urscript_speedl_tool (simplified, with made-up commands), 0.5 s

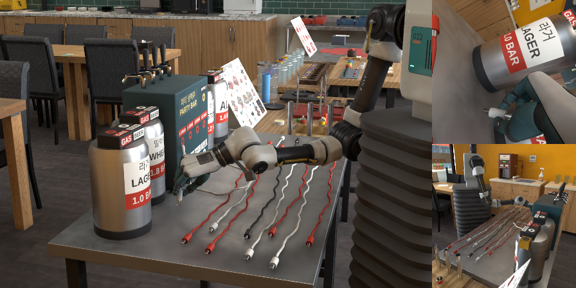R -98 569 1386, -51 82 25, -78 -32 -54, 3, tips 15 34 124, 16 59 125, 6 44 64, -10 41 57, -22 41 51. Base. Camera 630, 0 30 95, 100 0 0

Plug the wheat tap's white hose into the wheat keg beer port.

speedl(in_tool([-0.088, 0.065, -0.122, 0.08, -0.16, 0.04]), a=5)
rq_move(255)
set_thumb([0.000, 0.000, 0.000])
set_index([0.000, 0.000, 0.000])
set_middle([0.000, 0.002, -0.001])
set_ring([-0.001, 0.001, -0.002])
set_little([0.000, 0.000, 0.000])
set_base([0.000, 0.000, 0.000])
